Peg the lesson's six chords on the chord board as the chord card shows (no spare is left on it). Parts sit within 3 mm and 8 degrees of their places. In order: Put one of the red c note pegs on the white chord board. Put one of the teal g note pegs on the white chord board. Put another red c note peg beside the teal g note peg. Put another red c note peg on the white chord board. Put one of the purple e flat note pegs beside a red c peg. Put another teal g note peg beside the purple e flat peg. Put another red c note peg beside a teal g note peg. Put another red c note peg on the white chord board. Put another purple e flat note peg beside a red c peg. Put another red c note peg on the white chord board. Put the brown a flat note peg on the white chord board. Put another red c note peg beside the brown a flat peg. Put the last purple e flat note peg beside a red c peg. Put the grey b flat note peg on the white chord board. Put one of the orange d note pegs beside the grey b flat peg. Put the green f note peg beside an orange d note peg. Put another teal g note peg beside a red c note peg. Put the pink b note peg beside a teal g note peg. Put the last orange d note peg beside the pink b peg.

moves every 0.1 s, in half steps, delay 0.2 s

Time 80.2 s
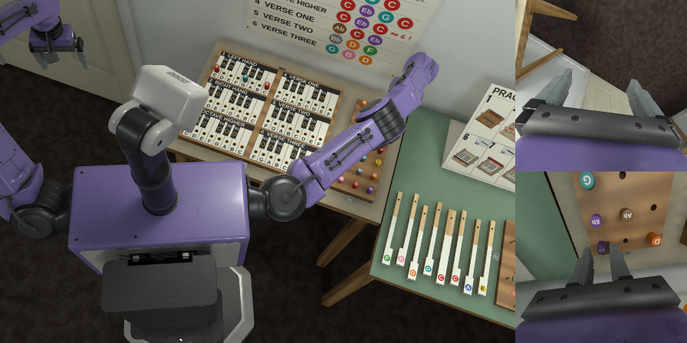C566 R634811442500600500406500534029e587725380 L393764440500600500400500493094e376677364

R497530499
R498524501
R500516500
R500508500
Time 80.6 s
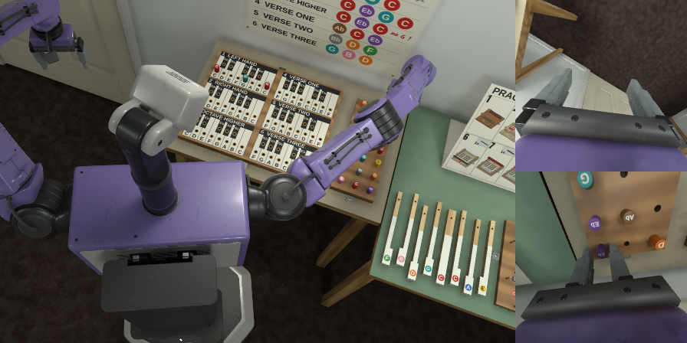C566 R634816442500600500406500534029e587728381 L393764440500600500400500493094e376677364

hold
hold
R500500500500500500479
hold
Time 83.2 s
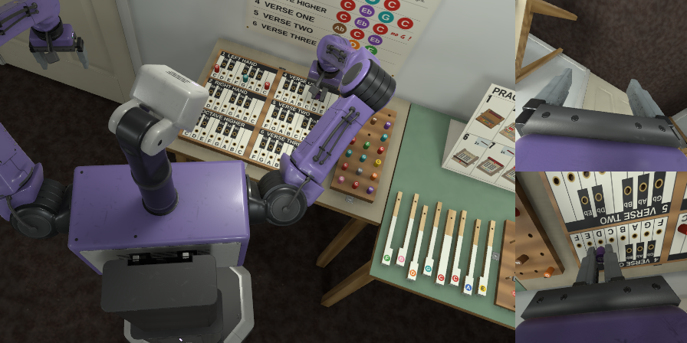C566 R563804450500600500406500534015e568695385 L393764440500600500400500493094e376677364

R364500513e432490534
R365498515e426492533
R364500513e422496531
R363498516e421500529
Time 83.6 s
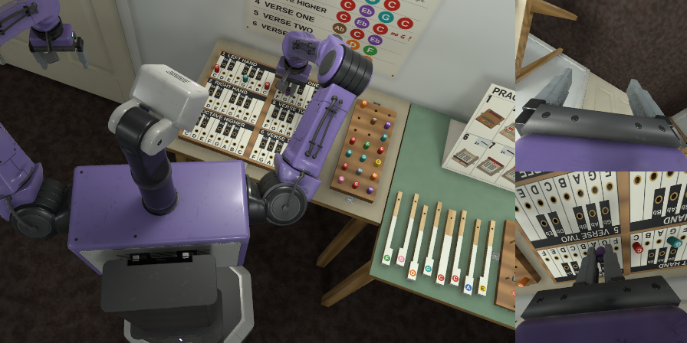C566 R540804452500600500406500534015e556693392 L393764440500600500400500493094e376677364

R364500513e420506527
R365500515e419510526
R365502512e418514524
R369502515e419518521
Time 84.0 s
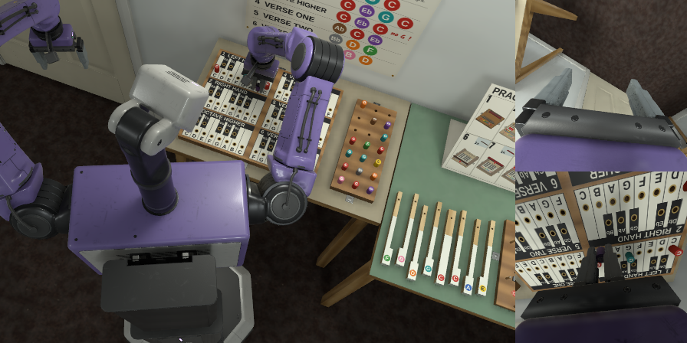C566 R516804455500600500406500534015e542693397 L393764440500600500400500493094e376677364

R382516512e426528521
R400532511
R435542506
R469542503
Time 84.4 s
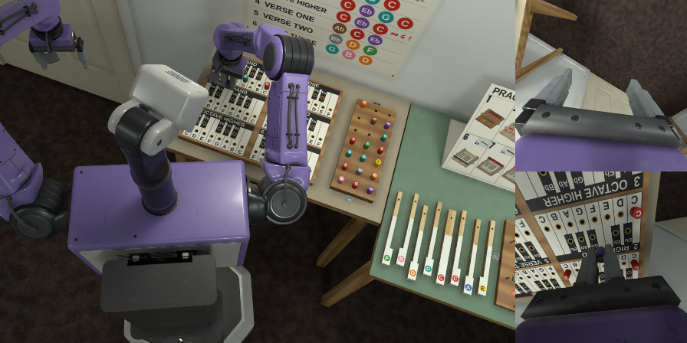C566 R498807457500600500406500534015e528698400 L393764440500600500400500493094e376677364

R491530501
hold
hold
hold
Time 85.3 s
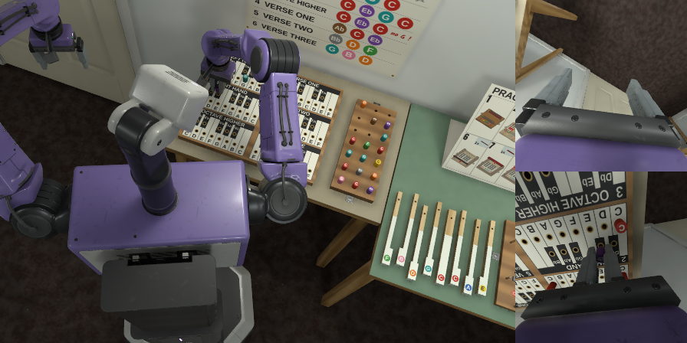C566 R494813457500600500406500534015e525702402 L393764440500600500400500493094e376677364

R500512500
R500512500
R500512500
R501516502
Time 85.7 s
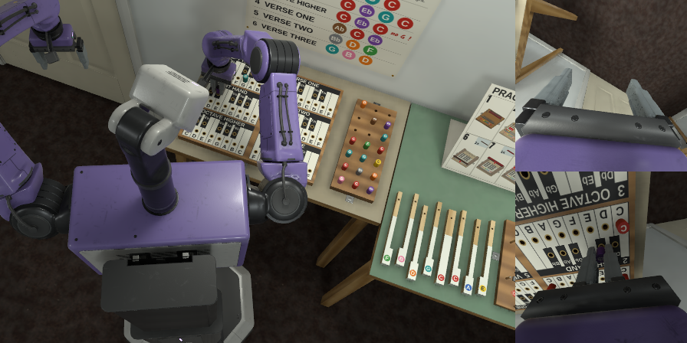C566 R494814457500600500406500534015e525704403 L393764440500600500400500493094e376677364

R501516502
R501512502
R503508501
hold
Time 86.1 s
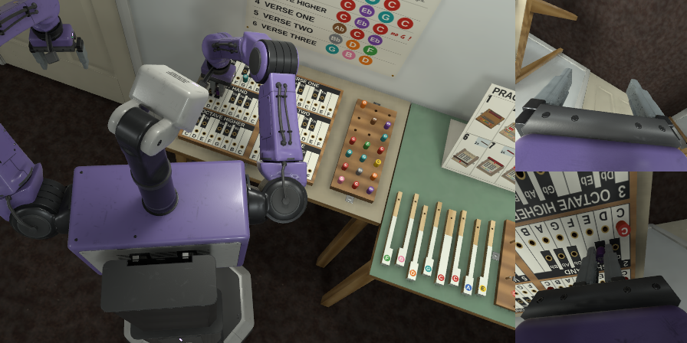C566 R494817457500600500406500534015e524705403 L393764440500600500400500493094e376677364

hold
hold
R501500502500500500514
hold
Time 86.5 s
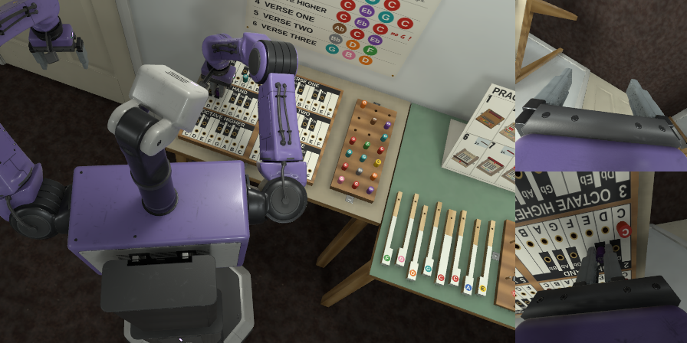C566 R494817457500600500406500534016e524705404 L393764440500600500400500493094e376677364

hold
hold
R499498498
R499484498
R503468498
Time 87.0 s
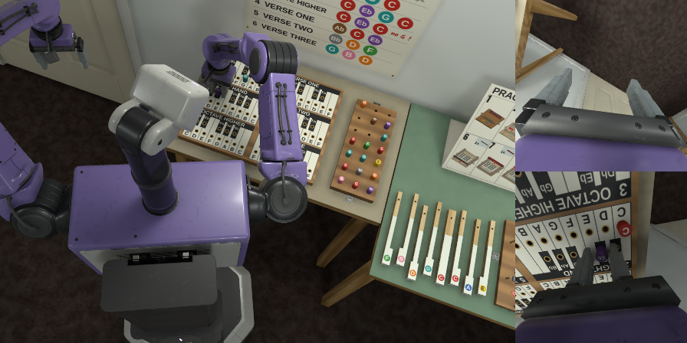C566 R494817457500600500406500534029e524705404 L393764440500600500400500493094e376677364

R521452489
R546446475
R578458459
R604476448e572448468
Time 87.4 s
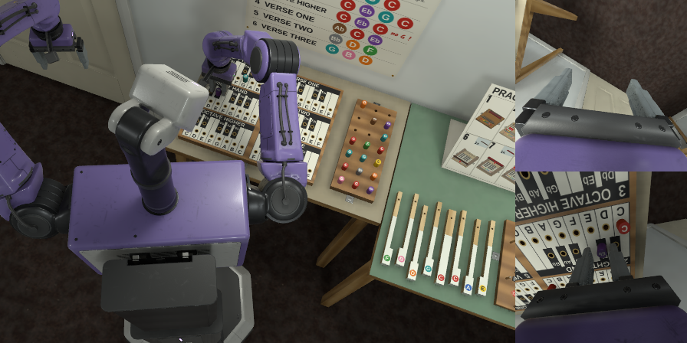C566 R496812456500600500406500534029e527699401 L393764440500600500400500493094e376677364

R618494439e580456465
R623500436e582462464
R624500435499500498500e578466459
R626500436
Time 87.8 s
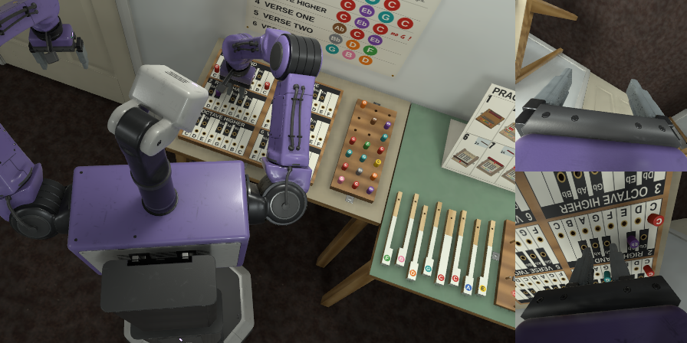C566 R513808448499600501406499534029e540691395 L393764440500600500400500493094e376677364

R624500435
R624500435
R627500435
R627500435
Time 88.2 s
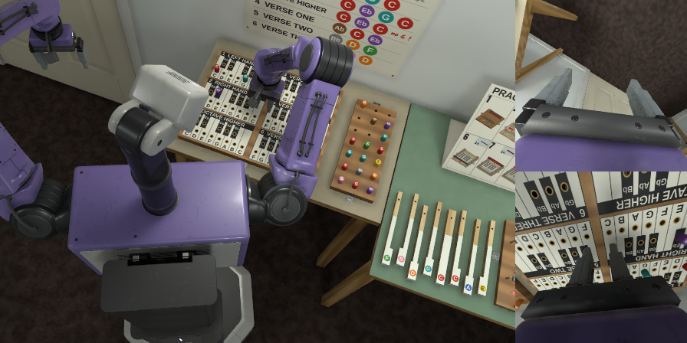C566 R537808435500600501406500534029e553686387 L393764440500600500400500493094e376677364

R627500435e577494439
R626500436e577498434
R626500436e573502432
R626502436e566504432
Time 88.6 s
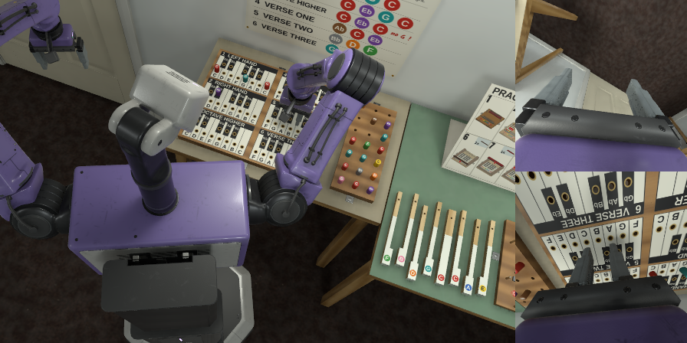C566 R556808426500600501406499534029e567684376 L393764440500600500400500493094e376677364

R624502435e559506429
R623502436e547504437
R618502439e526500455
R606506447e509498477
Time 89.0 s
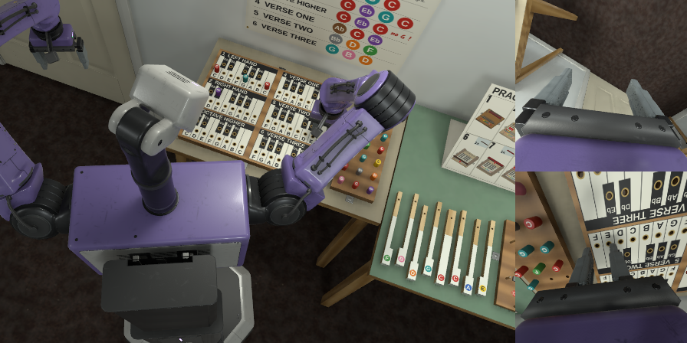C566 R577808415499600501406499534029e578685364 L393764440500600500400500493094e376677364

R580514461e500500500
R551520477
R524516489
R510510496
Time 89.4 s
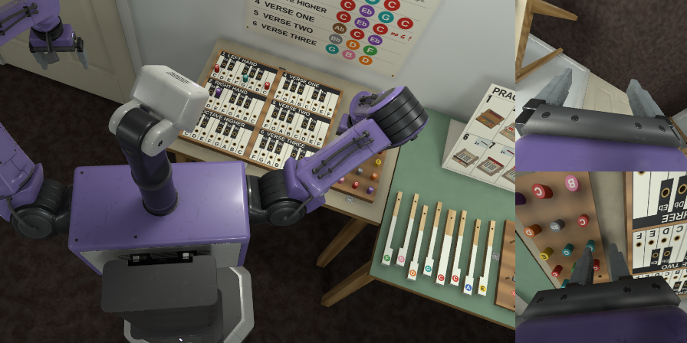C566 R594809406499600500406499534029e580685361 L393764440500600500400500493094e376677364

hold
hold
hold
R500508500
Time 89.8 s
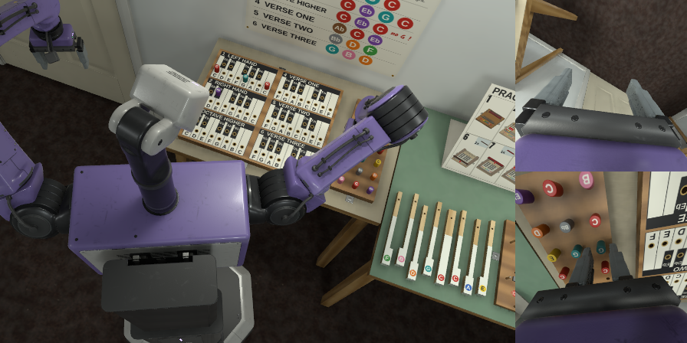C566 R596811405500600500406500534029e580686362 L393764440500600500400500493094e376677364

R500520500
R499528498
R500530500
R500522500
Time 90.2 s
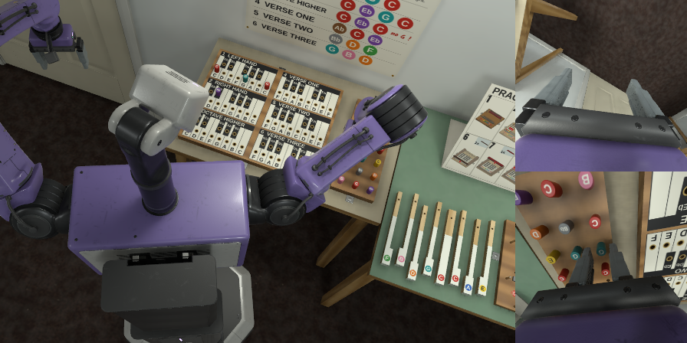C566 R596814405500600500406500534029e581688363 L393764440500600500400500493094e376677364

R500516500
hold
hold
R500500500
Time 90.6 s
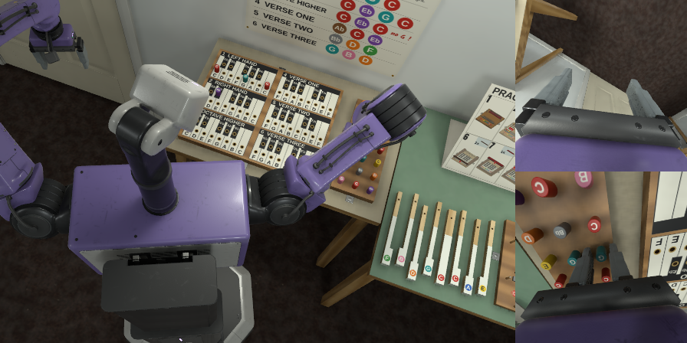C566 R596817405500600500406500534029e581690365 L393764440500600500400500493094e376677364

R500500500500500500479
hold
hold
hold
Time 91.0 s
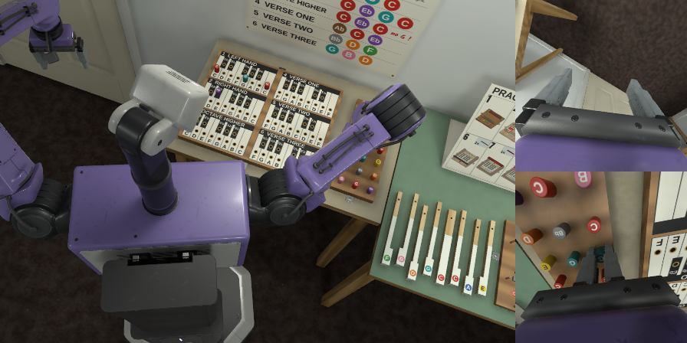C566 R596817405500600500406500534015e581690365 L393764440500600500400500493094e376677364

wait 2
R500484500
R497464499
R484438505
R468426513e455446486
R433438529e440450510
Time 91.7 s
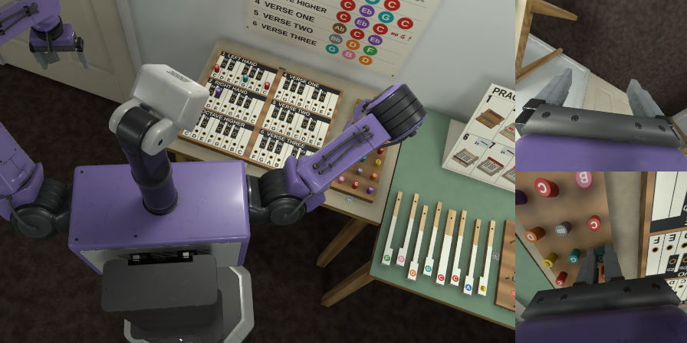C566 R595811406500600500406500534015e580686363 L393764440500600500400500493094e376677364

R402460544
R377484553
R372496556
R369500555
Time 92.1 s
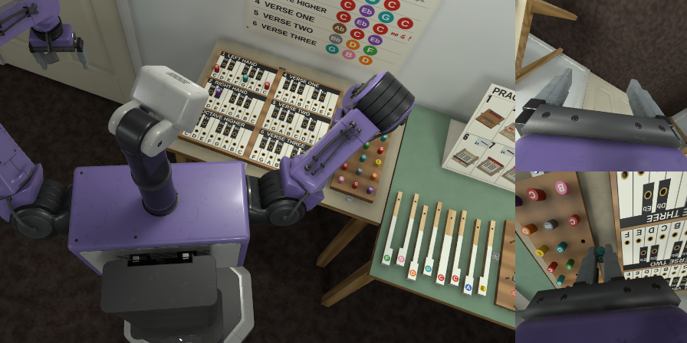C566 R581804412501600500406501534015e568679367 L393764440500600500400500493094e376677364

R369500555
R369500555
R367500556
R369500558
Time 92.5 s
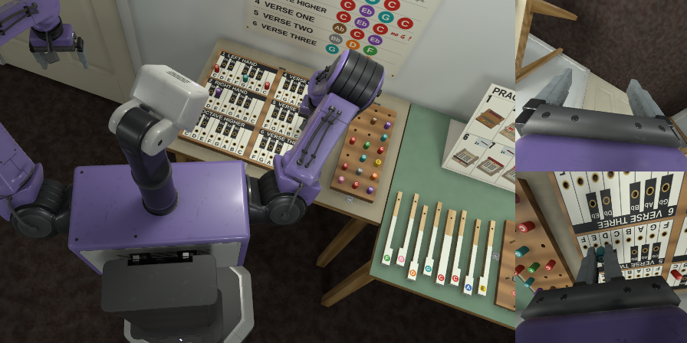C566 R556804422501600500406501534015e555678377 L393764440500600500400500493094e376677364

R369500558e432512541
R370500557
R370500557
R370500557
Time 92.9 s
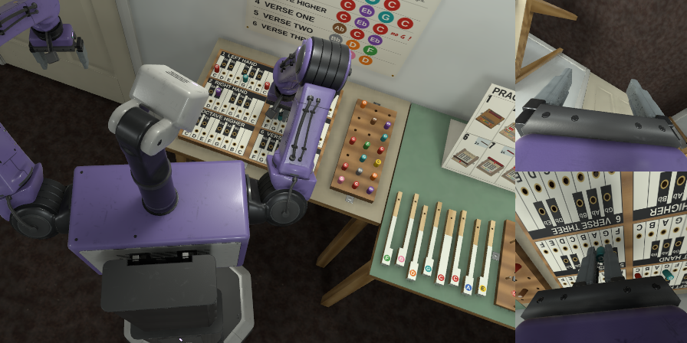C566 R533804432501600500406501534015e542679385 L393764440500600500400500493094e376677364

R370502557
R381516552
R399530543
R436542529
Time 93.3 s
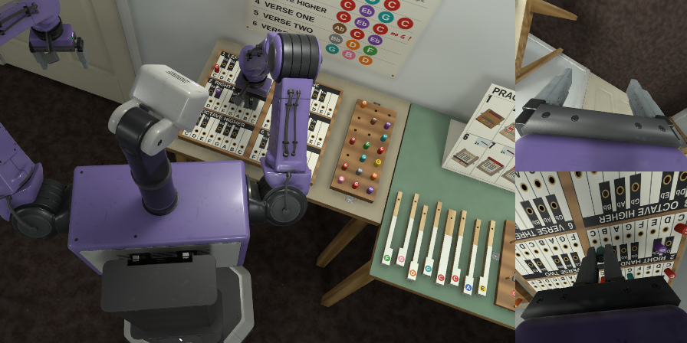C566 R514805440501600500406501534015e528684391 L393764440500600500400500493094e376677364

R468542516
R493530507
hold
hold
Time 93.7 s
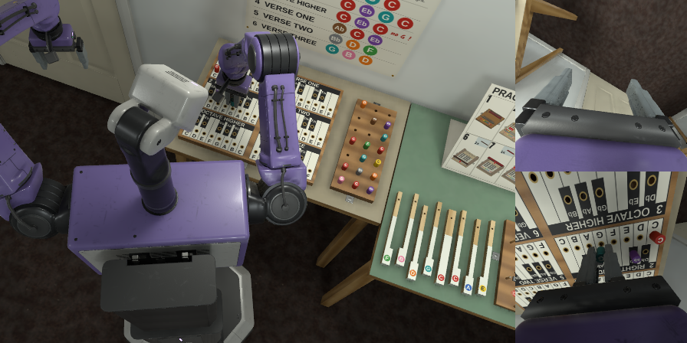C566 R506812444500600500406500534015e522690395 L393764440500600500400500493094e376677364

R500500500
hold
hold
R500504500
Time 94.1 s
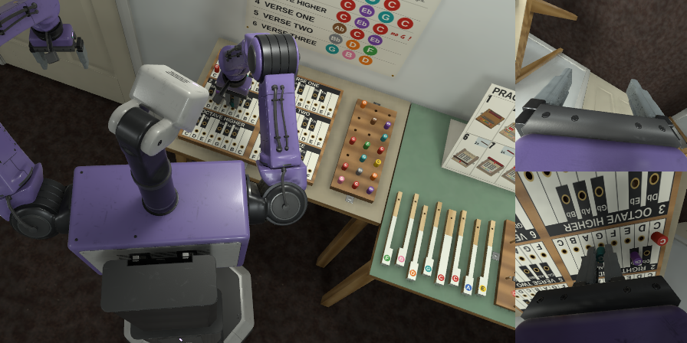C566 R506812444500600500406500534015e522691395 L393764440500600500400500493094e376677364

R500508500
R500510500
R500512500
R502512499
R502512499
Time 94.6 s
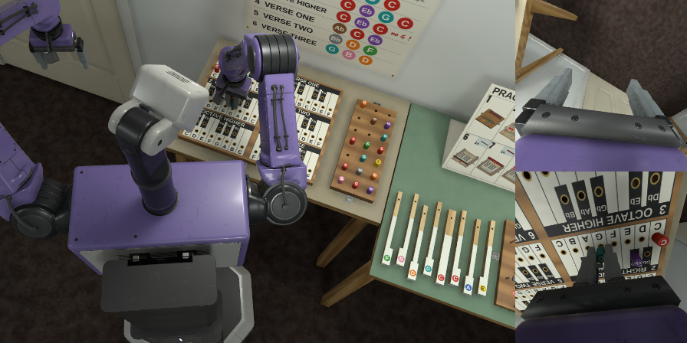C566 R506813444500600500406500534015e522692396 L393764440500600500400500493094e376677364

R502512499
R500512500
R500512500
R500512500
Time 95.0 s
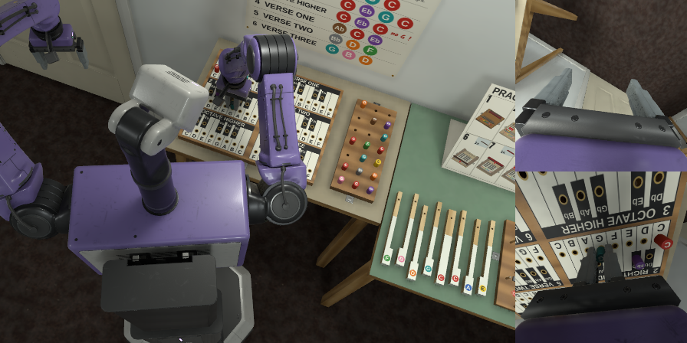C566 R506816444500600500406500534015e522693397 L393764440500600500400500493094e376677364

hold
hold
hold
R500500500500500500514
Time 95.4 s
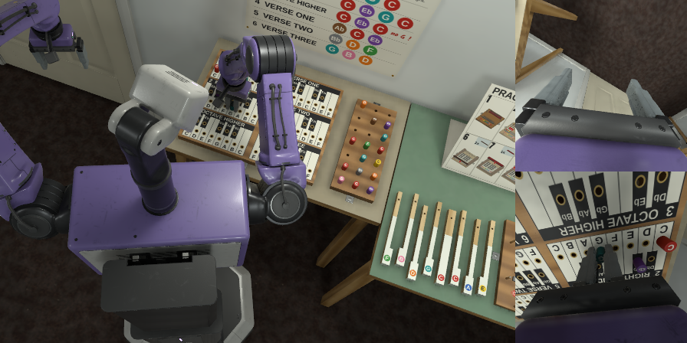C566 R506817444500600500406500534015e521694398 L393764440500600500400500493094e376677364

hold
hold
hold
R500498500
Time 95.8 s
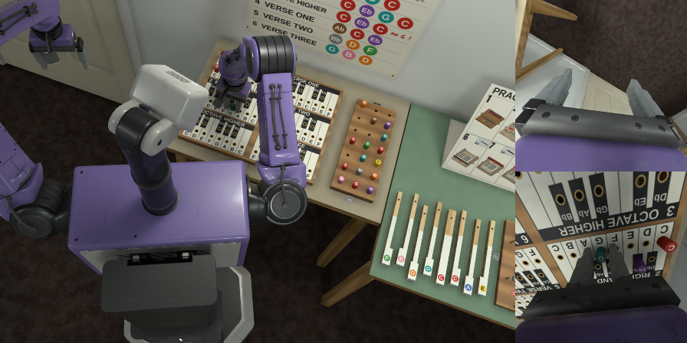C566 R506817444500600500406500534029e521694398 L393764440500600500400500493094e376677364

R500486500
R503470498
R520452494
R544446486
R579458478
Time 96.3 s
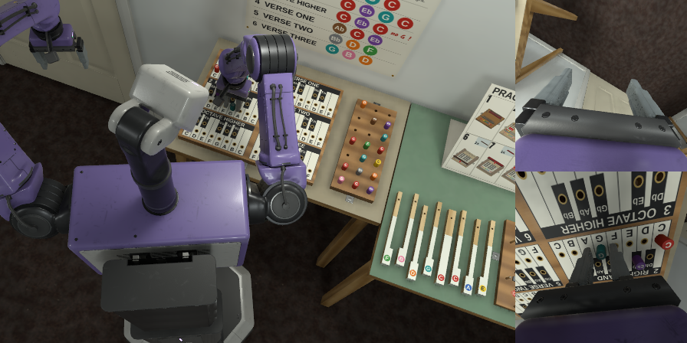C566 R506813444500600500406500534029e522691396 L393764440500600500400500493094e376677364

R605476468
R624492464
R630498462
R630500462e588488475
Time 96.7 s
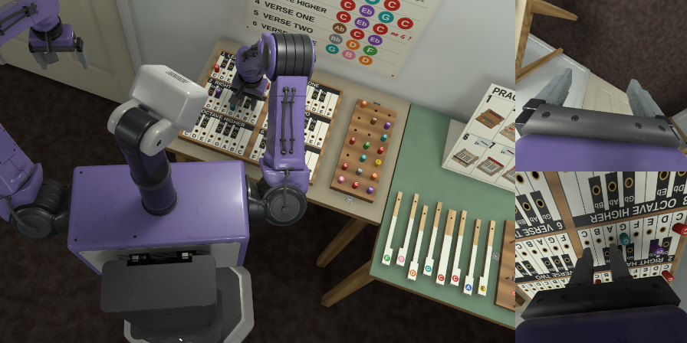C566 R525808438500600500406500534029e533685391 L393764440500600500400500493094e376677364

R629500460
R629500460
R630500462
R630500462
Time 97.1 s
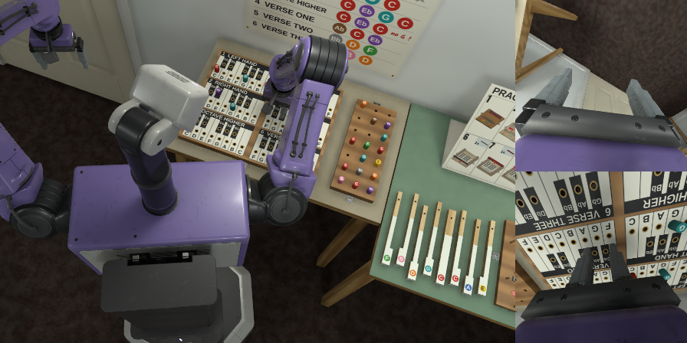C566 R545808433500600500406500534029e548683386 L393764440500600500400500493094e376677364

R630500462
R630500462
R632500461
R630500462
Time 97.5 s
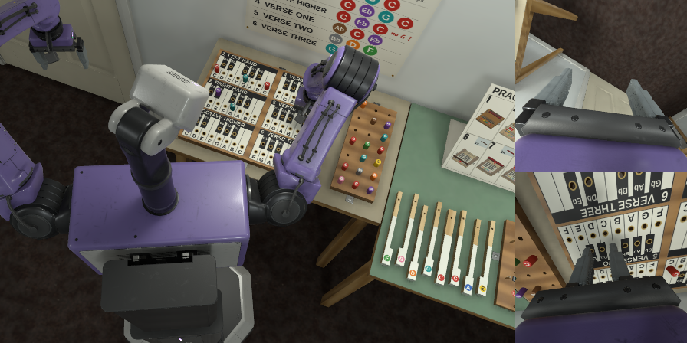C566 R567808426500600500406500534029e562683379 L393764440500600500400500493094e376677364

R628500463
R619502467e564522455
R607506470
R578516477
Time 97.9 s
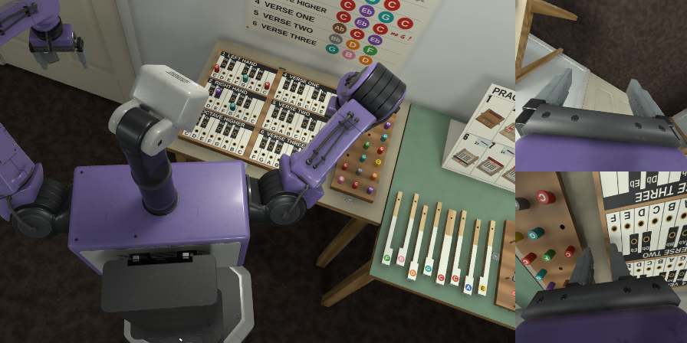C566 R589808420500600500406500534029e574686371 L393764440500600500400500493094e376677364

R548522486
R520518494
hold
hold
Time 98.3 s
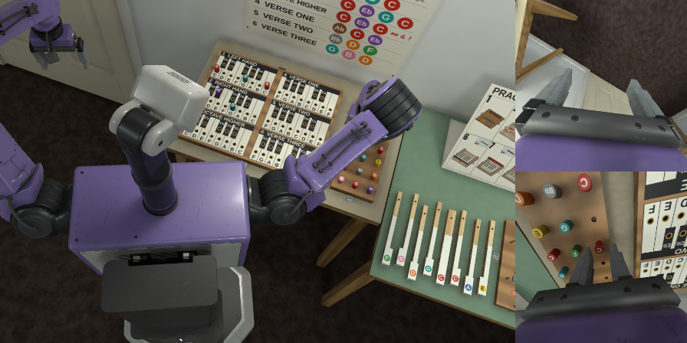C566 R600811416500600500406500534029e580690368 L393764440500600500400500493094e376677364

hold
hold
R502510499
R502522499
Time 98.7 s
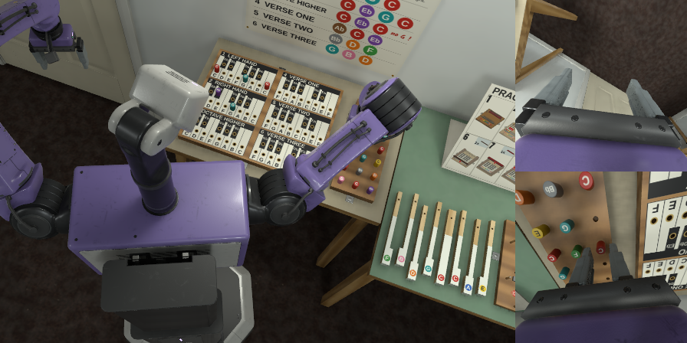C566 R600811416500600500406500534029e580690369 L393764440500600500400500493094e376677364

R502530499
R500530500
R500524500
R500516500
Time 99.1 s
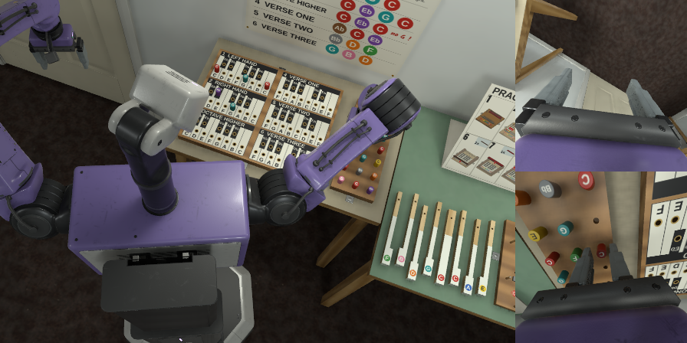C566 R600816416500600500406500534029e581693370 L393764440500600500400500493094e376677364

R500508500
hold
hold
R500500500500500500479
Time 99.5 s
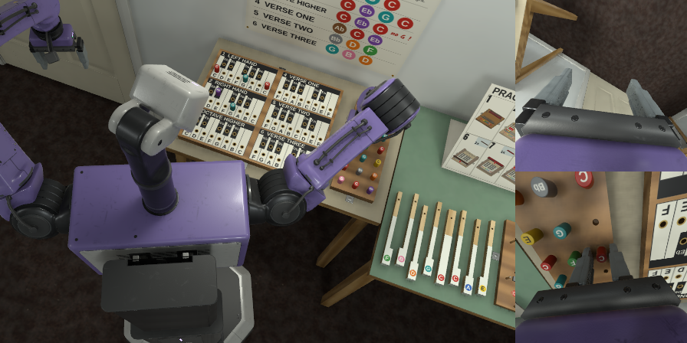C566 R600817416500600500406500534029e581694371 L393764440500600500400500493094e376677364

hold
hold
hold
hold
hold
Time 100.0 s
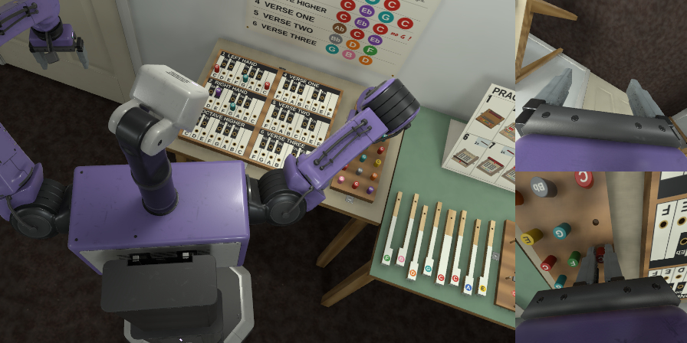C566 R600818416500600500406500534015e581694371 L393764440500600500400500493094e376677364

R500484500
R497468499
R488442503
R471428507
R440436517
R407458526
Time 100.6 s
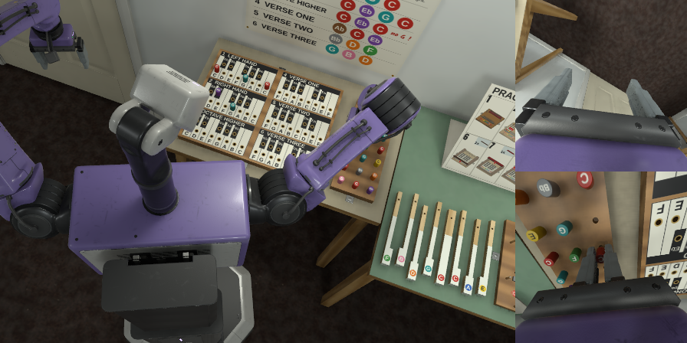C566 R598810417500600500406500534015e578689369 L393764440500600500400500493094e376677364

R383480532e443470529
R372494534
R371498535
R371500535
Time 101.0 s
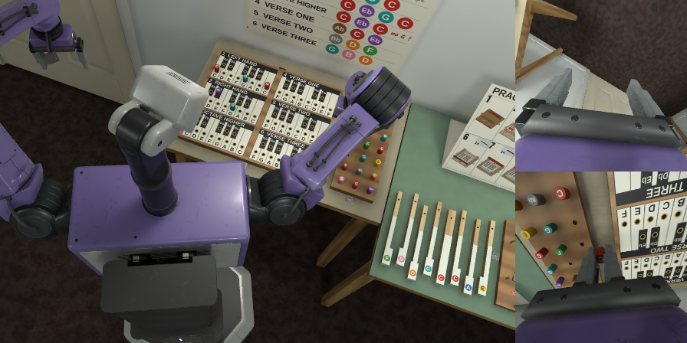C566 R581804422501600500406501534015e568682373 L393764440500600500400500493094e376677364

R371500535
R369500536
R368500535
R369500536
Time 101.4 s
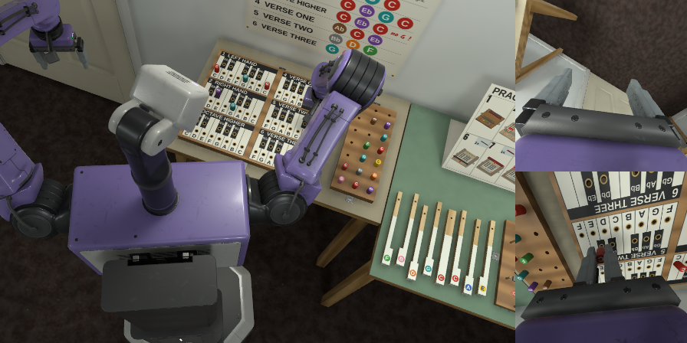C566 R558804428501600500406501534015e555680380 L393764440500600500400500493094e376677364

R371500535
R375504535e434510530
R388518529
R407532526
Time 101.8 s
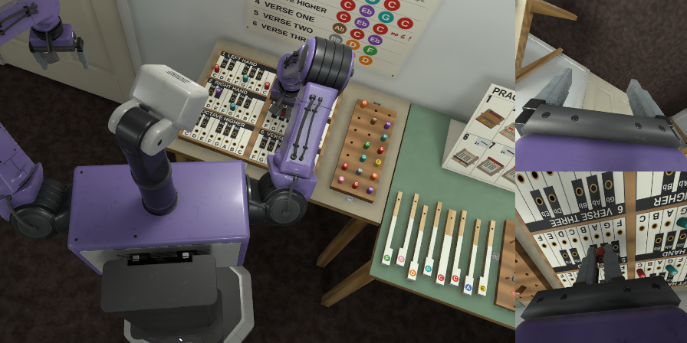C566 R539804433501600500406501534015e541681386 L393764440500600500400500493094e376677364

R440542517
R470542509
R492528503
hold
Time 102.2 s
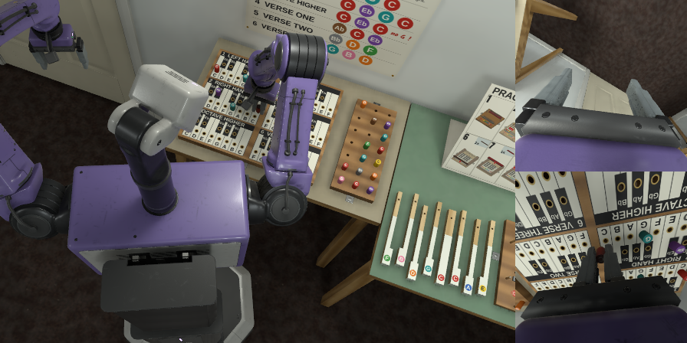C566 R523811437501600499406501534015e533686392 L393764440500600500400500493094e376677364

hold
hold
hold
R501502502
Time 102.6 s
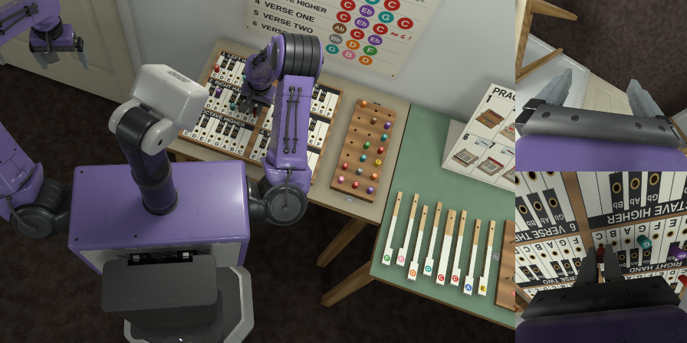C566 R523812437500600500406500534015e533687393 L393764440500600500400500493094e376677364

R501504502
R500508500
R500510500
R500512500
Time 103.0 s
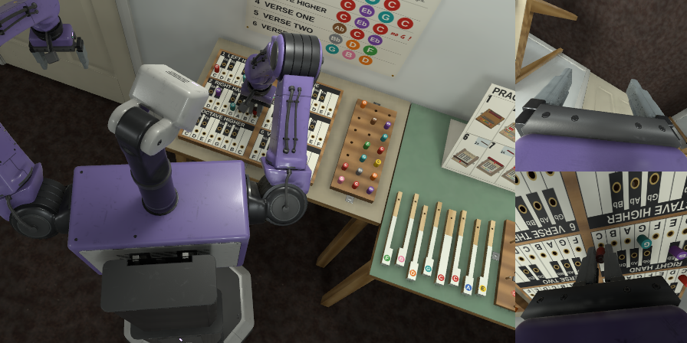C566 R523813438500600500406500534015e533687393 L393764440500600500400500493094e376677364

R500512500
R502514499
R502514499
R500514500
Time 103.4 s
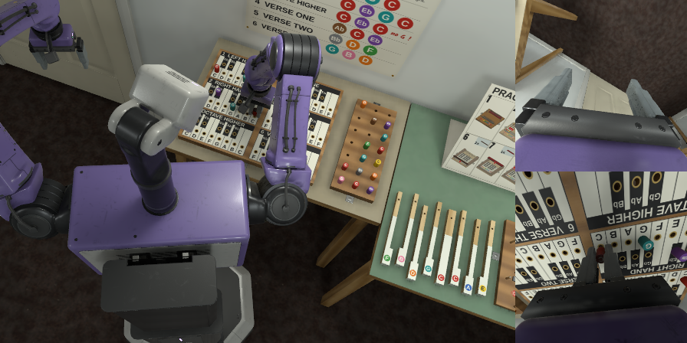C566 R523815438500600500406500534015e533688394 L393764440500600500400500493094e376677364

R500514500
R500512500
hold
hold
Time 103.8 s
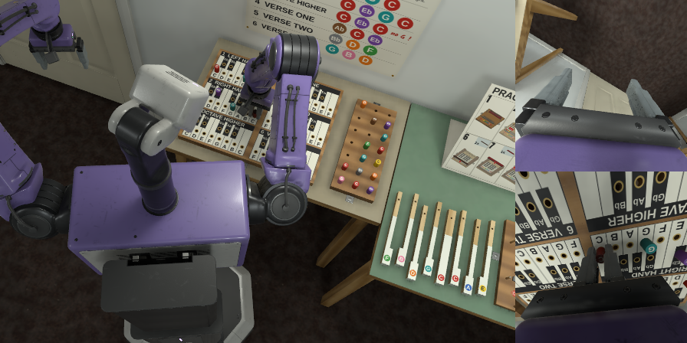C566 R523817437500600500406500534015e533690396 L393764440500600500400500493094e376677364

hold
R500500500
hold
R500500500500500500514
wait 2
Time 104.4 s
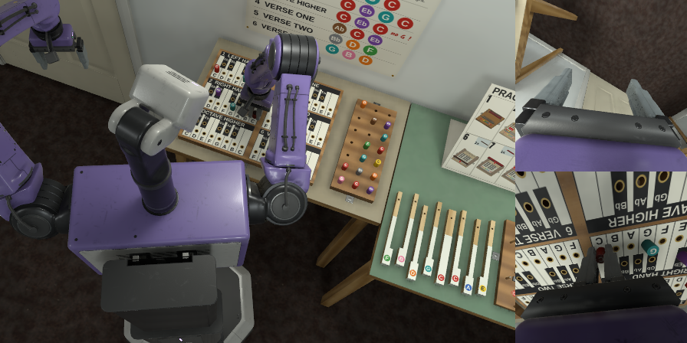C566 R523818437500600500406500534028e533690396 L393764440500600500400500493094e376677364

hold
R500498500
R500486500
R502472499
R513454491
R532446480
